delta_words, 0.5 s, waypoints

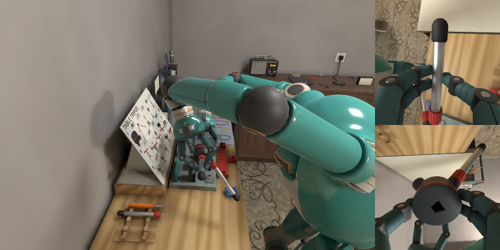R 62 493 741, -4 43 -90, 100 -1 -5, 56, tips 0 -39 145, 12 35 146, -12 34 146. L 45 445 589, 34 88 -35, -94 35 -3, 9, tips 0 13 145, 12 -13 146, -12 -13 146. Base. Camera 747, 1 47 88, 100 -1 0

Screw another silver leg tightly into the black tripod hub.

R up 1 tipaway 0 close 15t500538487i500469490m500469490 L right 2 down 9 away 23 tipaway 1 close 9t500469483i500528485m500528485 B500500500
